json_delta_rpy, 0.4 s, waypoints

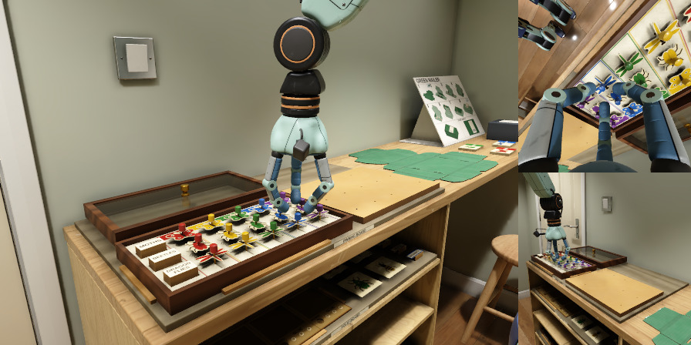R 357 149 82, 7 -1 -100, 96 26 6, 29, tips 0 -23 146, 19 11 146, -19 11 146. Base. Camera -35 561 291, 74 -62 -27, -65 -76 -3

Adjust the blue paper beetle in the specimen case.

{"arm": {"position": {"x": 20.4, "y": 22.3, "z": 28.7}, "rotation": {"roll": -6.5, "pitch": -5.4, "yaw": 18.8}, "grip": 0.24, "thumb": {"thumb_x": 0.0, "thumb_y": -2.0, "thumb_z": 0.0}, "index": {"index_x": 2.6, "index_y": 1.6, "index_z": 0.1}, "middle": {"middle_x": -2.7, "middle_y": 1.3, "middle_z": 0.1}}}
